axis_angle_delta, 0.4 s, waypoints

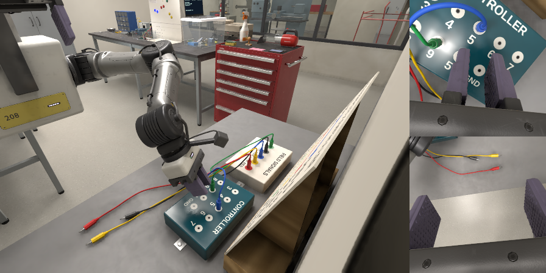R 521 -10 429, 42 0 -91, 0 -100 0, 94. L 720 156 111, 43 22 -88, 45 -89 0, 20. Camera 961 -95 481, -56 62 -55, 75 67 0

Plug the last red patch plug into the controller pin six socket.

right position: 0.0 0.0 0.0
left position: -5.6 -5.2 4.0; rotation: -0.46 0.64 0.61 25.2; gripper: 4.4
